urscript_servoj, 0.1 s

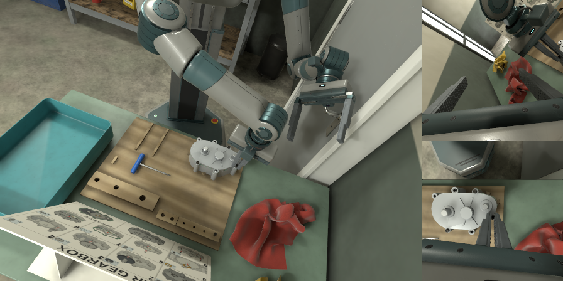R joints 77 -9 -101 50 -88 80 -91, 629 125 79, -14 -2 -99, 48 87 -9, 8. L joints 8 27 4 128 38 -64 132, 643 289 268, 88 -32 -36, -48 -55 -68, 128. Torso joints 814. Base. Camera 1041 -102 757, -58 17 -79, 4 98 18
servoj([1.3447, -0.1598, -1.7702, 0.8771, -1.5337, 1.3885, -1.5929]) # right
rq_move(240) # right
servoj([0.1360, 0.4677, 0.0650, 2.2382, 0.6592, -1.1090, 2.2995]) # left
rq_move(0) # left
set_torso([0.814])
set_base([0.000, 0.000, 0.0000])

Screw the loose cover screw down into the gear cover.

servoj([1.3465, -0.1594, -1.7756, 0.8788, -1.5272, 1.3880, -0.9225]) # right
rq_move(254) # right
